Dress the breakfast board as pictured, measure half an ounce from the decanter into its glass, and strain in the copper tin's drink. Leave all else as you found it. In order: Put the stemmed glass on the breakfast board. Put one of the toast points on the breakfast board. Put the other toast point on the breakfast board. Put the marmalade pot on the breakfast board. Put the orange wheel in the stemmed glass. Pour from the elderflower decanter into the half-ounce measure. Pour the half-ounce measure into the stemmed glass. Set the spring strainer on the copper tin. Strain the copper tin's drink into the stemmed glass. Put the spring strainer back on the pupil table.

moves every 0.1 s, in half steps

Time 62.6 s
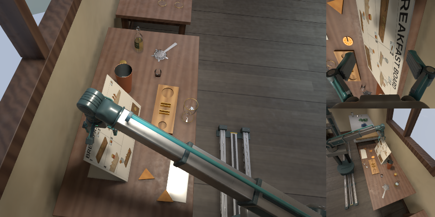C559 R445733362500600500401500510096e466685353

hold
R513498507500502500500
R532498520500504500500
R567496540500508500500
R601498558500512500500
R625506572500516500500
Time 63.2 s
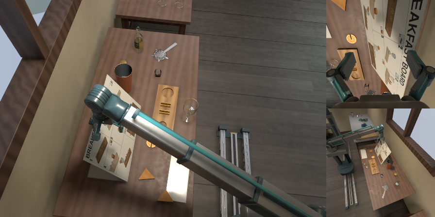C559 R450733366500600500401500513096e474684357

R640518578500518500500
R642530578500518500500
R644540577500518500500
R644544577500516500500
R644548578500518500500
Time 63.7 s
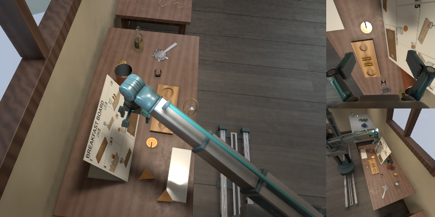C559 R477737381500600500403500524096e499690369

R644548578500518498500
R644548577500518498500
R644548577500518498500
R644546577500516500500
R646544579500516500500
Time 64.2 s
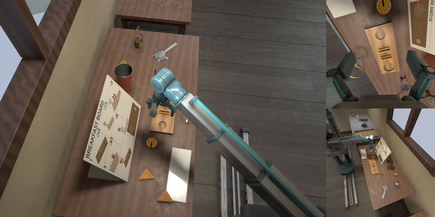C559 R504747396500600500406500535096e525699382

R646542579500516500500
R646542579500518498500
R644540580500518498500
R629536571500516498500
R605528559500512500500
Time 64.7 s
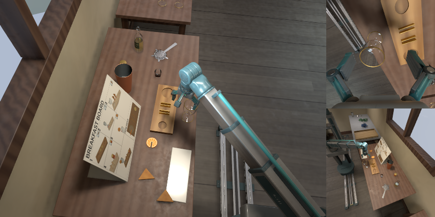C559 R534755413500600499412500547096e550706395

R571518539502508500500
R540510522
hold
R505502503
hold
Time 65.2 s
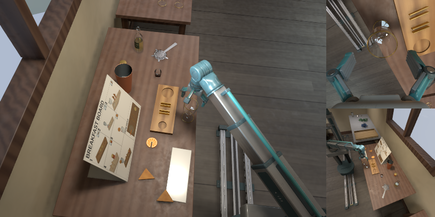C559 R544758418499600500413499550096e558708398

hold
R500502500
R498514501
R498532501500500500496
R495552503
R495568503
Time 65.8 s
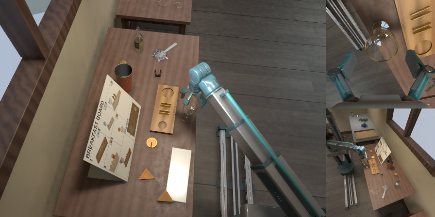C559 R543763418500600500413500550092e558711398

R495570503
R498564501
R500550500
R500534500
R500522500
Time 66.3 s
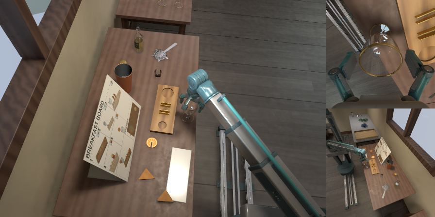C559 R543773418500600500413500550092e557721398

hold
hold
R500500500500500498475
hold
hold
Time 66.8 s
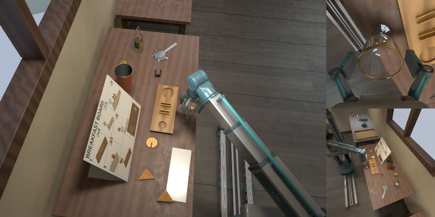C559 R543774418500600500413500550088e557722398

hold
hold
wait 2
R500500500500500500493
R500500500500500500504
hold
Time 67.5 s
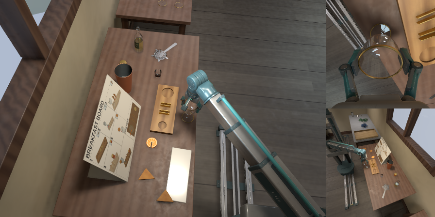C559 R543774418500600500413500550072e557722398

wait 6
R500486500
R500470502
R492452515
R484442535
R465448570
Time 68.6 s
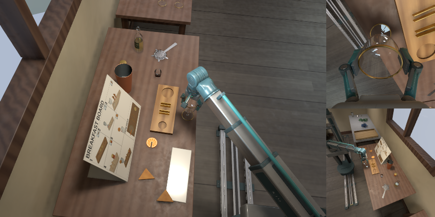C559 R542769420500600500413500550072e556717400

R449460603
R434474624
R424486634
R409502627
R400516614
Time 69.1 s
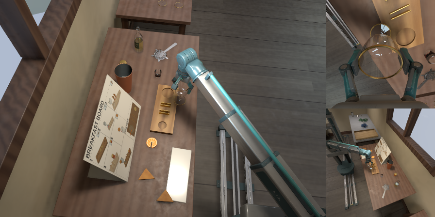C559 R531763439501600500413501550072e543712422

R405522593
R422522570
R451514544
hold
hold
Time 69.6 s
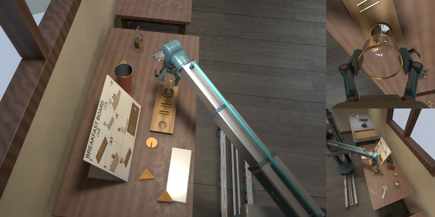C559 R516767455501600500413501550072e530715435

hold
hold
hold
R500504500
R500508502
R500512502
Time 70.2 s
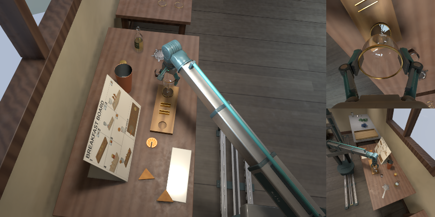C559 R515768455500600500413500550072e530716435

R500514502
R500514500
R500514500
R500512500
R500510500
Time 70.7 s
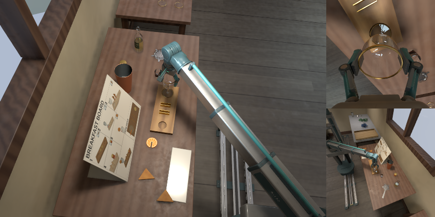C559 R515771456501600500413500550072e530718436

hold
hold
hold
R500502500500500500522
hold
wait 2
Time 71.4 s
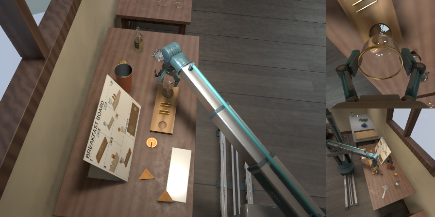C559 R515771456500600500413500550078e530719436

hold
hold
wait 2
R500484500
R500466498
R500444492498494500500
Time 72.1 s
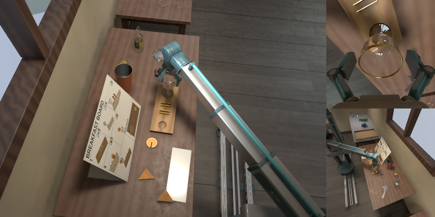C559 R515770456500600500413500550094e530717436

R501436480498486501500
R497454450497466503500
R496480419497446505500
R496502394496428507500
R495516382494420509500
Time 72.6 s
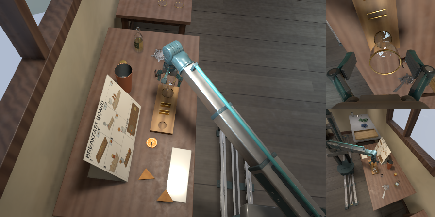C559 R515762445498600498404499528094e531711427

R495520378494416509500
R495522378495416511500
R495524378497416514500
R495524380497416514500
R495522380496416516500
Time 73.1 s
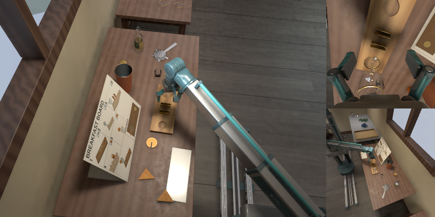C559 R514766422493600493404492473094e534715407

R493522379498416516500
R495522380498416518500
R495522380498416518500
R495522380498416518500
R496522382498416518500
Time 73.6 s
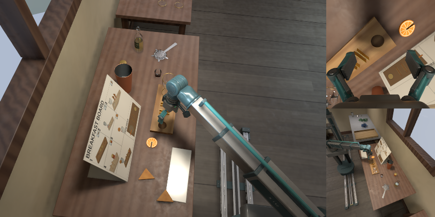C559 R513771399488598487435482426094e537720389

R497522380498416518500
R497522380498416518500
R495520380498416518500
R495520380498416518500
R496522382498416518500
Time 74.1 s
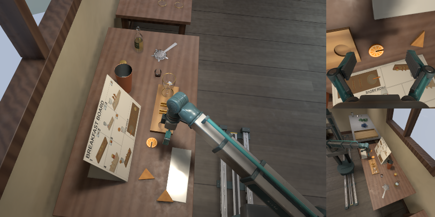C559 R512775376486597478487476404094e539725372

R497522380498416518500
R497522380498416518500
R497522380498416518500
R497522380498416518500
R496522382497416520500
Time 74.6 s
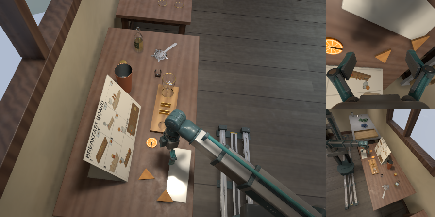C559 R512779353489595470543477412094e538730355

R496520382497416522500
R496520384497416522500
R498520385495418523500
R496522384493418523500
R498522385492418525500
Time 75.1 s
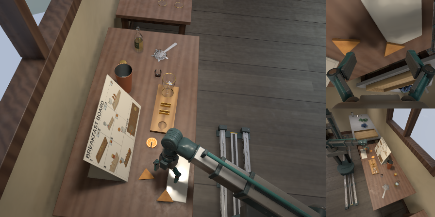C559 R511783330494593463585485450094e536734339

R497520388492420525500
R498516403493432523500
R499512424494446517500
R499508452495466511500
hold
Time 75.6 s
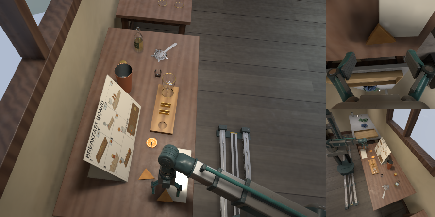C559 R511786313499591458600497491094e534738326

hold
hold
hold
hold
R499516494500500498500
R501532488503500497496
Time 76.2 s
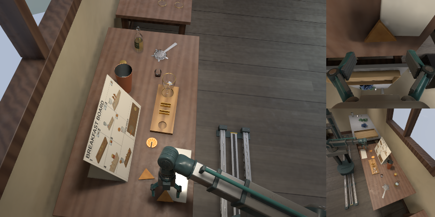C559 R511787312500590457600498494094e533739326

R500552482
R501562480503500497500
R499558485
R500548492
hold
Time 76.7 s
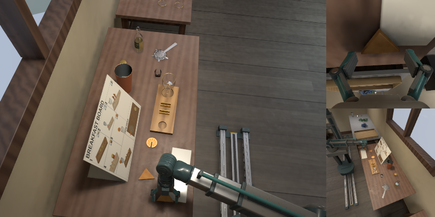C559 R511797309502591459600496494090e533747322

R500516498
R500506500
hold
hold
R500500500500500500484
hold
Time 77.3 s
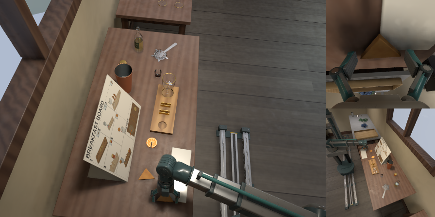C559 R511799308502591459600496494090e533749322

hold
hold
hold
hold
hold
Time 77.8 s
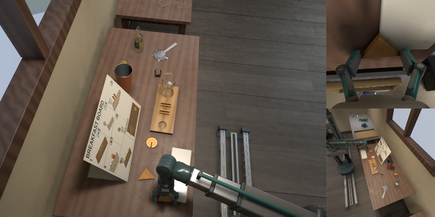C559 R511799308502591459600495494078e533748322

R498502500500500500494
hold
hold
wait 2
R498488500
R499474504502500500500
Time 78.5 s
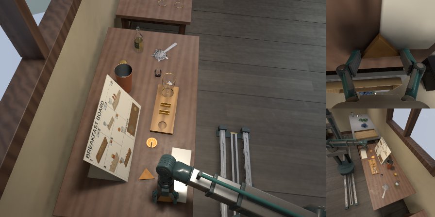C559 R511799308502591459600495494077e532748322

R503458521508502502500
R506450546513506505500
R509456584525510506500
R509468619534512506500
R508482643540510503500
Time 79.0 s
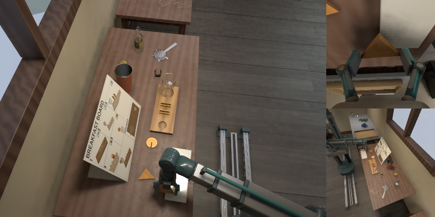C559 R512791319498595469599499490077e535740326

R505490655543508500500
R502494661546504498500
R501496662546504496500
R501496662546502494500
R501496662546502494500
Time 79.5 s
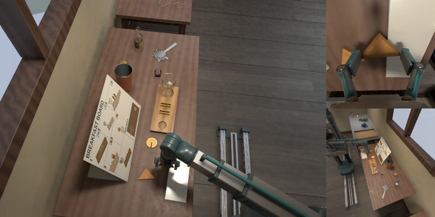C559 R512789349498600496599502486077e535736339

R499496662546502494500
R499496662546504494500
R499496662546504494500
R499496662546504494500
R499498662546502494500
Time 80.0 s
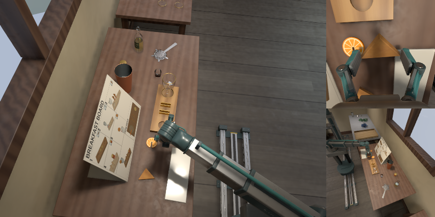C559 R512789377501597523599503484077e532737351

R499498662546502494500
R499496662546502494500
R499496662546502494500
R499496662546502494500
R500500658545502492500
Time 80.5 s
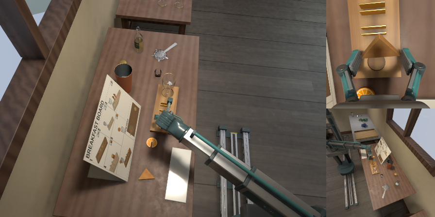C559 R512788411506585553599504483077e529742366

R500510642540500489500
R502520617532496487500
R500522578521496488500
hold
hold
